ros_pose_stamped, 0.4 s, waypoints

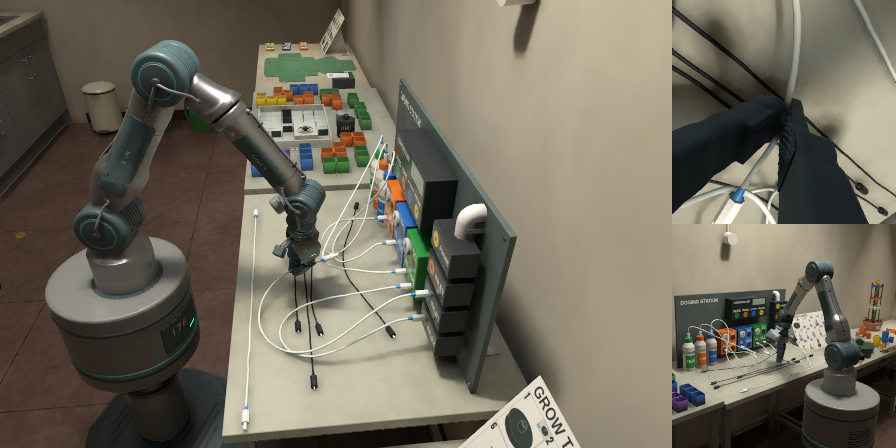R 438 142 52, -20 18 -96, -75 60 27, 4. Base. Camera 821 -759 849, -24 79 -56, 96 30 1
pose: {position: {x: 0.4384, y: 0.1418, z: 0.0523}, orientation: {x: 0.430, y: -0.893, z: -0.125, w: 0.053}}
gripper: {position: 0.0036}
base: {forward: 0.0000, left: 0.0000, turn_left: 0.000}

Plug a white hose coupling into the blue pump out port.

pose: {position: {x: 0.4230, y: 0.1462, z: 0.0762}, orientation: {x: 0.553, y: -0.822, z: -0.114, w: 0.071}}
gripper: {position: 0.0000}
base: {forward: 0.0001, left: 0.0000, turn_left: 0.000}
